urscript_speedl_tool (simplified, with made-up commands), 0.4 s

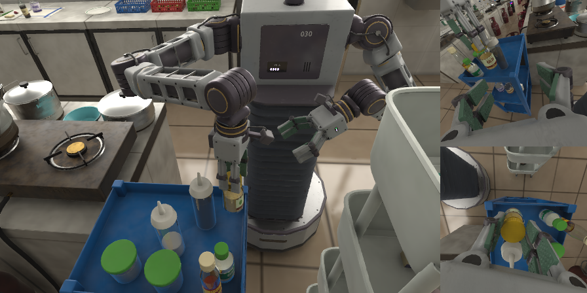R 4 499 436, 0 100 -2, -35 -2 -94, 43. L 169 526 576, -85 48 -20, -23 1 97, 93. Camera 1500, -4 67 74, 100 6 0

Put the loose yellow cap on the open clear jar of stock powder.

right: speedl(in_tool([0.000, -0.090, -0.001, 0.00, -0.02, -1.50]), a=5)
right: rq_move(175)
left: speedl(in_tool([0.025, -0.043, 0.154, 0.28, 0.30, -0.13]), a=5)
left: rq_move(53)
